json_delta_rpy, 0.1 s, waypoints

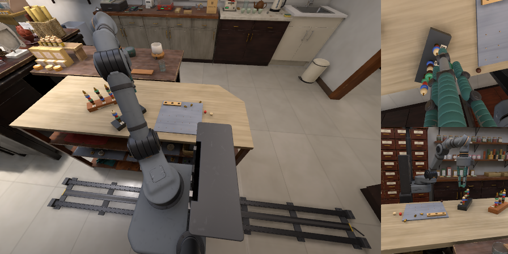R 351 -488 191, 0 -1 -100, -86 -50 0, 29. Camera -52 96 661, 6 -59 -81, -100 -10 0

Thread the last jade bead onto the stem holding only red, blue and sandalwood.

{"arm": {"position": {"x": 19.8, "y": 8.3, "z": 1.5}, "rotation": {"roll": 0.3, "pitch": -0.1, "yaw": -0.1}, "grip": 0.16}}
